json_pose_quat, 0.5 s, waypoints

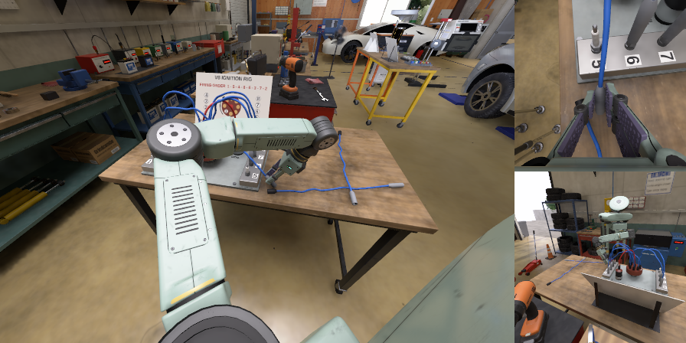R 618 -310 903, 39 36 -85, 68 -73 0, 16. Base. Head -29 41. Camera 230 -40 1350, 66 -36 -66, -48 -88 0
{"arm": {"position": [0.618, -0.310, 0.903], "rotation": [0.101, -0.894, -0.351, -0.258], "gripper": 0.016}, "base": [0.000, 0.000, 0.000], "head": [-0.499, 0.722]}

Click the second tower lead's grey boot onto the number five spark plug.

{"arm": {"position": [0.626, -0.303, 0.951], "rotation": [0.102, -0.898, -0.335, -0.266], "gripper": 0.000}, "head": [-0.498, 0.722]}
